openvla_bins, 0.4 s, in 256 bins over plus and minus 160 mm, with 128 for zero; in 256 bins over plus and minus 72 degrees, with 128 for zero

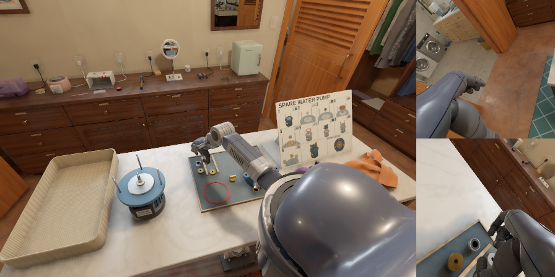R -33 91 855, 0 78 63, -63 -49 60, 24, tips 16 20 107, 16 74 107, 6 44 74, -10 40 66, -21 39 60. L -560 333 134, -1 77 63, 89 29 -35, 96, tips 15 12 123, 21 -106 124, 4 -106 125, -13 -107 122, -28 -104 102. Base. Head -43 40. Camera 660, 0 -77 -63

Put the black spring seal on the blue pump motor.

121 138 140 128 129 129 57 128 129 128 128 126 127 128 128 128 128 128 128 128 128 127 128 128 128 128 128 128 255 128 128 128 128 128 128 128 128 128 128 128 128 128 128 128 128 128 128 128 128
